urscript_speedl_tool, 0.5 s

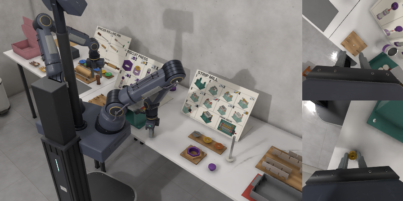R 1 1128 1286, 0 100 0, 21 0 98, 27. L -359 951 1665, 1 100 0, 100 -1 -3, 40. Base. Camera 1148, 0 57 82, 100 0 0

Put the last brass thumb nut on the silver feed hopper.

speedl(in_tool([-0.001, 0.000, -0.080, 0.00, 0.00, 0.00]), a=5) # right
rq_move(252) # right
speedl(in_tool([0.000, 0.000, 0.000, 0.00, 0.00, 0.00]), a=5) # left
rq_move(161) # left
set_base([0.000, 0.000, 0.000])
